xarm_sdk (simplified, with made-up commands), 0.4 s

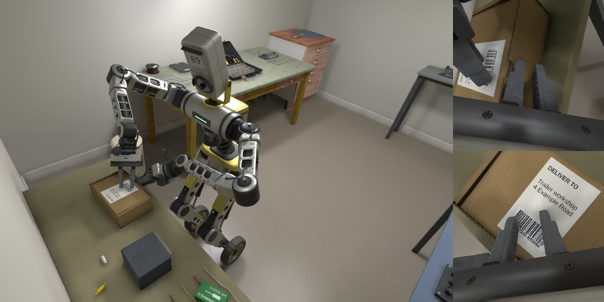R 495 1 84, 40 44 -81, 76 -65 2, 29. L 429 1 54, 60 -59 -54, -67 1 -74, 12. Base. Camera 816 751 843, -61 -51 -60, -68 72 8
right.set_servo_cartesian([494.9, 0.7, 84.0, 178.7, -36.3, 50.2])
right.set_gripper_position(223)
left.set_servo_cartesian([428.7, 1.3, 53.9, -126.1, -23.2, -118.8])
left.set_gripper_position(92)
base.move(0.0, 0.0, 0.0)

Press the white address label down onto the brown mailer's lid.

right.set_servo_cartesian([483.6, -2.1, 95.3, 179.9, -35.2, 49.6])
right.set_gripper_position(218)
left.set_servo_cartesian([410.4, 8.2, 57.6, -126.0, -23.1, -118.6])
left.set_gripper_position(95)
base.move(0.1, 0.1, 0.0)
